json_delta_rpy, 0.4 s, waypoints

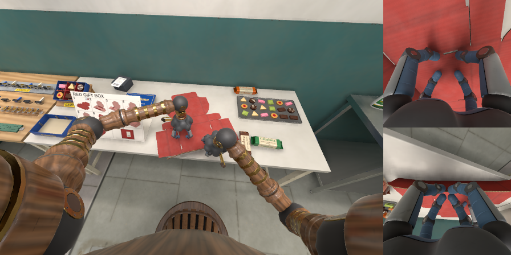R 506 -72 926, 34 12 -93, 39 88 25, 15, tips 0 -19 176, 16 0 175, 0 16 175, -16 0 175. L 621 110 869, 1 0 -100, 65 76 1, 59, tips 0 41 177, 37 0 176, -2 -37 176, -41 2 177. Base. Head 5 55. Camera 105 6 1683, 57 5 -82, 9 -100 0

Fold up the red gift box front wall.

{"right": {"position": {"x": 8.9, "y": 2.8, "z": -24.4}, "grip": 0.14, "thumb": {"thumb_x": 0.0, "thumb_y": -4.8, "thumb_z": 3.0}, "index": {"index_x": 7.9, "index_y": 0.0, "index_z": 4.4}, "middle": {"middle_x": 0.0, "middle_y": 8.3, "middle_z": 4.5}, "ring": {"ring_x": -7.4, "ring_y": 0.0, "ring_z": 4.5}}, "left": {"position": {"x": -3.4, "y": -0.4, "z": -13.0}, "rotation": {"roll": -0.2, "pitch": 0.9, "yaw": -0.4}, "grip": 0.35, "thumb": {"thumb_x": 0.0, "thumb_y": 3.0, "thumb_z": 1.7}, "index": {"index_x": 6.1, "index_y": 0.0, "index_z": 2.6}, "middle": {"middle_x": 2.8, "middle_y": -5.7, "middle_z": 2.7}, "ring": {"ring_x": -2.9, "ring_y": -1.2, "ring_z": 1.7}}, "base": {"forward": 0.1, "left": 0.0, "turn_left": 0.0}, "head": {"pan": -0.1, "tilt": 0.0}}
